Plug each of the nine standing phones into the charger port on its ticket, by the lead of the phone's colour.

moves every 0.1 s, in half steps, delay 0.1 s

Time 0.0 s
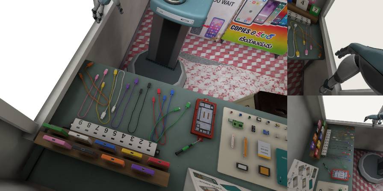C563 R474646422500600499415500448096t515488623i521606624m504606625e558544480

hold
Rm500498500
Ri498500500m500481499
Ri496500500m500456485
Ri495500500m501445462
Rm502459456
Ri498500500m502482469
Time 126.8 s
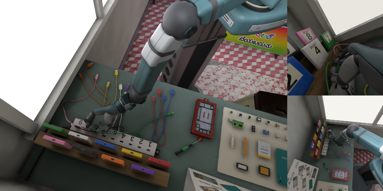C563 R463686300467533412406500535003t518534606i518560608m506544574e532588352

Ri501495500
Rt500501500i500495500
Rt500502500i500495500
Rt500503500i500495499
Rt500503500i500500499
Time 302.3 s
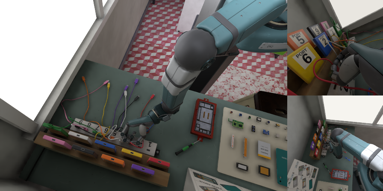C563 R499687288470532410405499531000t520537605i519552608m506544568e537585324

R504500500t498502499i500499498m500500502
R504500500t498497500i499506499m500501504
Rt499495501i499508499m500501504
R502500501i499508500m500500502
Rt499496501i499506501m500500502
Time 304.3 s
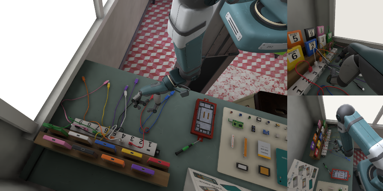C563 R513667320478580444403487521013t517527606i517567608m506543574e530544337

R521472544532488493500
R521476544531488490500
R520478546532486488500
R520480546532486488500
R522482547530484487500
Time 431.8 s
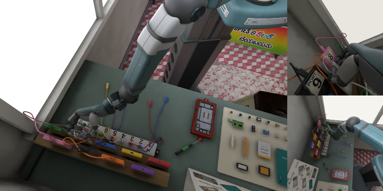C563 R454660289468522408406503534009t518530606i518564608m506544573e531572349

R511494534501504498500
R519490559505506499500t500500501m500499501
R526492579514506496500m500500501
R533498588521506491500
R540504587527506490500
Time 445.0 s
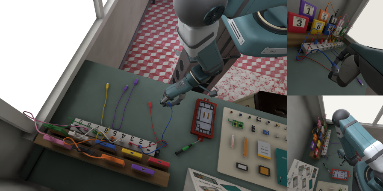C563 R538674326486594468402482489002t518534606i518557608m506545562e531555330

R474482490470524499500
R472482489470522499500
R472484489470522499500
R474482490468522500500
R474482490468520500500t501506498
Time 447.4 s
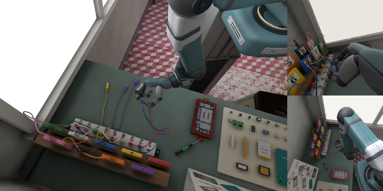C563 R507660322454548425414497551001t518534606i518557609m506545562e527556338

R424484473472508509500t502509496i502492495
R429482448475500507500t502508496i502493496
R441482430480494507500t502510495i502491495
R451482424481492505500t501511494i501490494
R463486435485492503500t501512494i501488493
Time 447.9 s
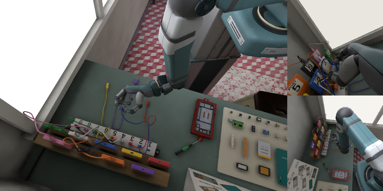C563 R489655307452527416414503550001t519534606i518557608m506545562e529555333

R474490453490494501500t502514492i503487492
R486496476t502513493i503488493
Rt501509496i502492496
Rt500508496i501493496
hold
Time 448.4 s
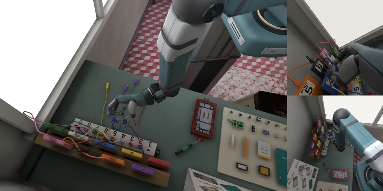C563 R486653301454523414412505548001t519535606i519557608m506545562e530555330

hold
hold
hold
hold
R486502488500498509500
R473504475499496518500
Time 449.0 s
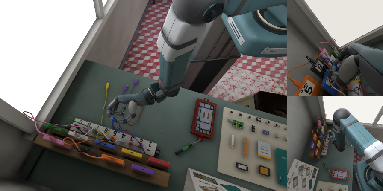C563 R485653300454522414412503547001t519535606i518557608m506545562e530556330

R463504465499496522500
R460506457498494524500
R472506447497492517500t501509496i502492496
R486508444498492508500t501510495i502490495
R497510452499492502500t501509495i502491495
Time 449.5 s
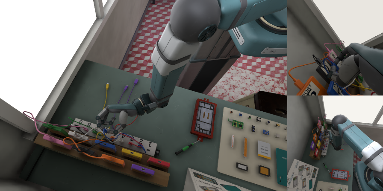C563 R477654288456513411410489543001t519535606i519557609m506545562e532566326

R501512466500494500500t501508496i501493496
R502508485
R502504497
hold
hold
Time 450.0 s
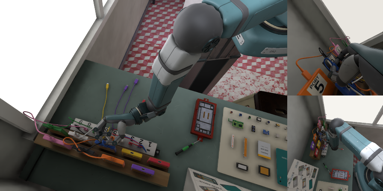C563 R477657283459513410409489540001t519535606i519557609m506545562e533568324

R500502500
R500506500
R500508500
R500506500t499507496i501491495
R500504500
R500504500
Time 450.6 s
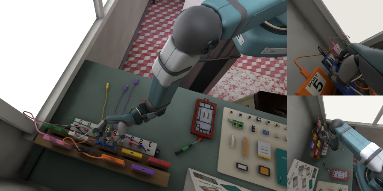C563 R477658282459513410409489540001t519534606i518557609m506545562e533570324

R501506498
hold
Rt500509496i502490495
R500504500t500511495i502489494
Rt501513494i503487493
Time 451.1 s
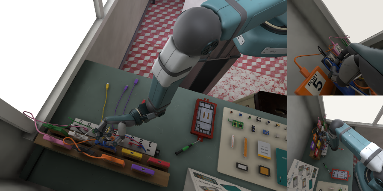C563 R477659282459513410409489539001t519534606i518557609m506545562e533570324

Rt501514493i503486491
Rt501516492i504485490
Rt501517491i504484489
hold
hold
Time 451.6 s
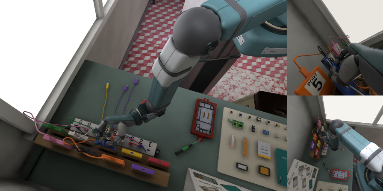C563 R477659282459513410409489539001t519535607i518557609m506545562e533570324

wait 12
R498502499t501519488i504482487
Rt502521487i505480486
hold
hold
R501504498i505480485
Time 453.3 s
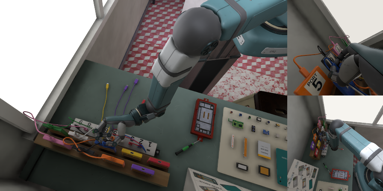C563 R477659282459513410409489539001t519535607i518557609m506545562e533571324

R501506498
R500508500
R500510500
R501512498
R501512498
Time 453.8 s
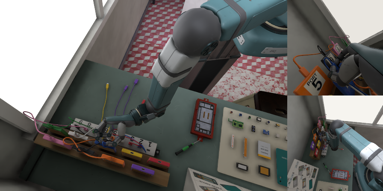C563 R477659282459513410409489539001t520535607i518557609m506545562e533572323

R500510500
R500512500
hold
hold
R500504500
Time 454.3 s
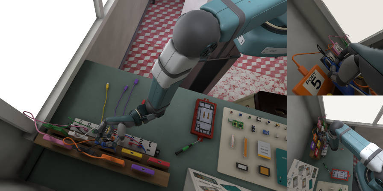C563 R477660282459512409409488539001t520535607i518557609m506545562e533572323

R502500501t499515491i503485490m500500503
R500500500500500500500t498505497i501497496m500499506
R500500500t498497501i500505499m500497509
Rt498495501i499507499m500499508
Rt498494502i499506500m500501506
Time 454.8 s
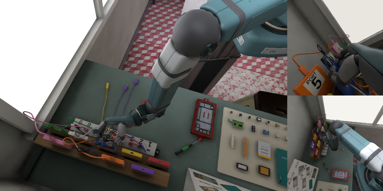C563 R477660282460513409409489539003t519533607i518561608m506542571e533572323

Rt498495500
Ri499501500
Ri500499500
hold
R504498509500502500500t499499500
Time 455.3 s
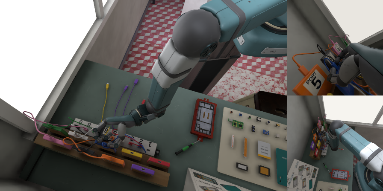C563 R477660282459513409409489539009t517529606i518564608m507544574e533572323

R511494534503504499500
R519490559505508499500t499500500
R528492580513512494500t500501500
R531498587521512491500t501502500
R532504590528512488500
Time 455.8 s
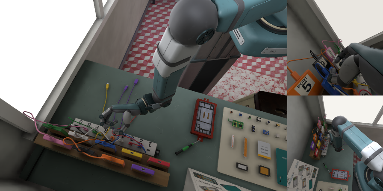C563 R483659301453526416412488546009t517530606i518563608m507544574e530565330

R528508588530512487500t500497500i499503500
R522510582532510488500t500497500
R519514575533508491500
R518518573535506490500i500501500
R517520572535504490500
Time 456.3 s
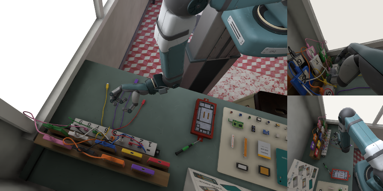C563 R489664323451554432414482548013t517528606i517566608m507544574e526556341

R515520571534504489500
R511522569534502489500
R510524570535502488500
R512524571534502485500
R512524571532500484500
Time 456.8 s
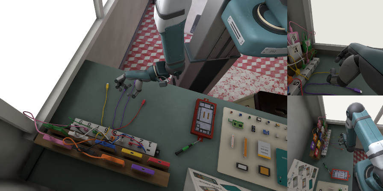C563 R493670340456576452413478544013t517528606i517566608m507544574e524552353

R512524571532498484500
R511526573533498482500
R509524569528498484500
R508518555522498485500
R506512538515498490500
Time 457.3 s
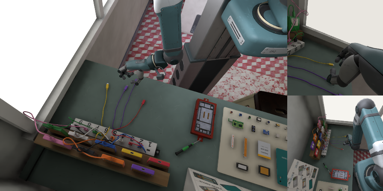C563 R496677358469591473409480536013t517528606i517566608m506544574e524549365

R502506520507498495500
hold
hold
R502500501500500500500
B503500497
B513500484
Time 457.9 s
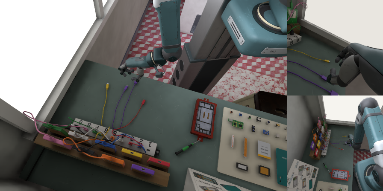C563 R497678361471593476408481535013t517528606i517566608m507544574e524549367

B527499465
R500500496 B538498451
B540498449
B535499456
B521499473
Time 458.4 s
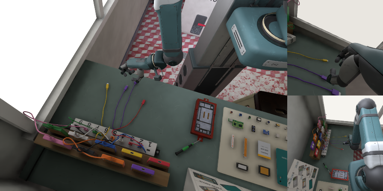C563 R497678360468593481414481548013t517528606i517566608m506544574e525549362

hold
hold
hold
hold
hold
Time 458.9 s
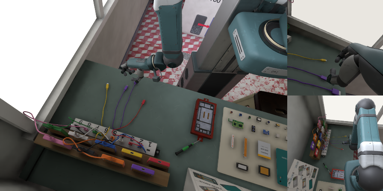C563 R497678361468593482416481551013t517528606i517566608m506544574e525549362

hold
hold
R522526521510496491500
R543554541518494479500
R551566552520492473500
